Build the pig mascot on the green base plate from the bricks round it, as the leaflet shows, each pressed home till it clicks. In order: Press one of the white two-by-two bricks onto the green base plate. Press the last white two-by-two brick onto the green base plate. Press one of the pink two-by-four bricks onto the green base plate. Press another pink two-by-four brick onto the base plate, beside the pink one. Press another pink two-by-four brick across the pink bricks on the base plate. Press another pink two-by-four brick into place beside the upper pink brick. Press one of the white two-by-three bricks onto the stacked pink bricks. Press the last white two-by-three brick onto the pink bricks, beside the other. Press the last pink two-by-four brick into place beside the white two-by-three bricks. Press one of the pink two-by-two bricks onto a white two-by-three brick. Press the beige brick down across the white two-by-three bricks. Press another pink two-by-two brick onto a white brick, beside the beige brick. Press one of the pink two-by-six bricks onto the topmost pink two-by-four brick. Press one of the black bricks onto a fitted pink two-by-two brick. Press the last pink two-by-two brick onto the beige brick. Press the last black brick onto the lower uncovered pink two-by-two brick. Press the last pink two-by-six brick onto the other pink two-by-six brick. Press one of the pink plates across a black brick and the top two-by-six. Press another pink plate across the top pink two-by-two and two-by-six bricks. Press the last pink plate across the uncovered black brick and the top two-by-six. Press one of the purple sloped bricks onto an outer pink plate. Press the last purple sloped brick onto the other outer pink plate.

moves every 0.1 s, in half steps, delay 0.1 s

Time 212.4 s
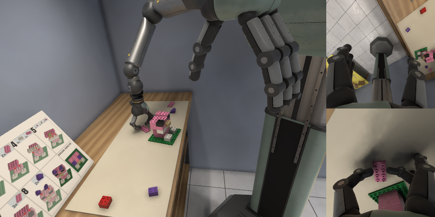C527 R454631461500600500574500568028t500475629i523580644m500521631r477580644e485497491 L521523319500600500437500578126t500576645i523426647m500426647r477426647e585432284

R504472498t500501500i500509495r500509495
R506458498i500514492m500501500r500515491
R508450494i500515491r500516490
R512460488t500501500i500513491r500514490
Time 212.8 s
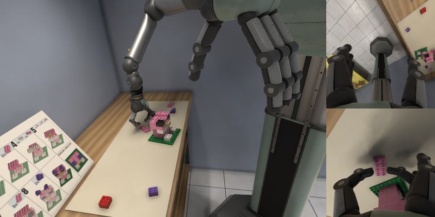C527 R454625460500600500574500568028t500476629i523589639m500521631r477589639e487495494 L521523319500600500437500578126t500576645i523426647m500426647r477426647e585432284

R513480482i500510492r500509493
R510498486i500507494r500507495
R506510494r500504497
R504510498
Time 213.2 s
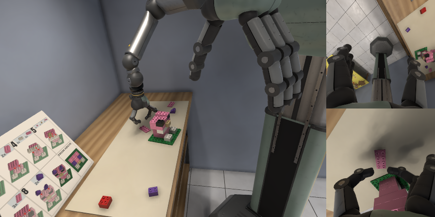C527 R456621457500600500574500568028t500476629i523601631m500522631r477601630e489493496 L521523319500600500437500578126t500576645i523426647m500426647r477426647e585432284

Ri500501499
Ri500501499
hold
hold
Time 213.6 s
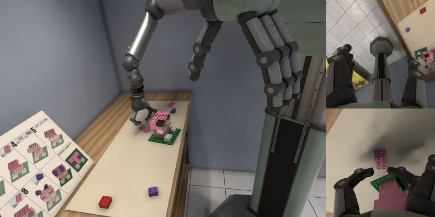C527 R456623457500600500574500568028t500477629i523602629m500522631r477602630e488494495 L521523319500600500437500578126t500576645i523426647m500426647r477426647e585432284

hold
hold
R502510500500502500500
R502522500
R502528500
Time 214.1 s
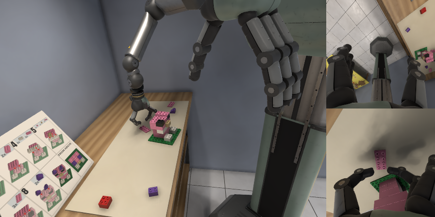C527 R456624457500600500574500567028t500477629i523603629m500522631r477602630e488494495 L521523319500600500437500578126t500576645i523426647m500426647r477426647e585432284

R502530500
R502528500
R504522502
R504512500
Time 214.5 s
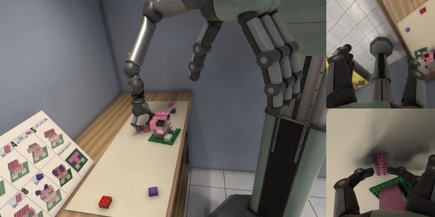C527 R456630457500600500574500567028t500477629i523603629m500522631r477602630e485497491 L521523319500600500437500578126t500576645i523426647m500426647r477426647e585432284

R504506500
hold
R502498500
hold
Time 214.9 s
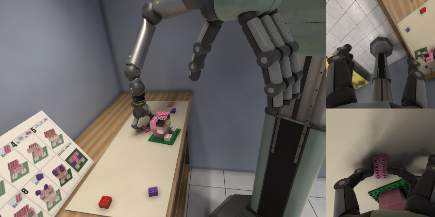C527 R456633457500600500574500567028t500477629i523603629m500522631r477602630e484498490 L521523319500600500437500578126t500576645i523426647m500426647r477426647e585432284

hold
Rt500503500m500496500
Rt500505500m500495500
Rm500495500
Rt500504500m500495500
Rt500503500m500495500
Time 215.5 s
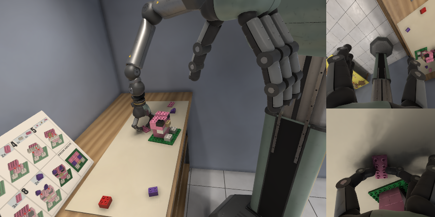C527 R456633457500600500574500567018t500481629i523603629m500517631r477602630e484498490 L521523319500600500437500578126t500576645i523426647m500426647r477426647e585432284

Rt500503500m500495500
Rt500500499i500499501m500497498
Rt500502497i500496504m500494496r500497503
Rt500504496i500494505m500491494r500494505
Ri500494505m500492496r500494505
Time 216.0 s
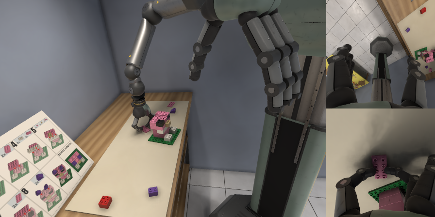C527 R456633457500600500574500567017t500480629i523601631m500515631r477601631e484498490 L521523319500600500437500578126t500576645i523426647m500426647r477426647e585432284

Rt500506497i500494505m500491496r500494505
Ri500494505r500494505
Ri500493505r500493505
hold
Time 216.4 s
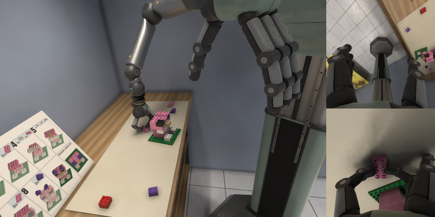C527 R456633457500600500574500567017t500480629i523594637m500515631r477594637e484498490 L521523319500600500437500578126t500576645i523426647m500426647r477426647e585432284

hold
Ri500496503r500496502
Ri500495503r500496503
Ri500496502r500495503
Ri500499500
R502490498i500498501r500499500
R502476498i500495502r500498501
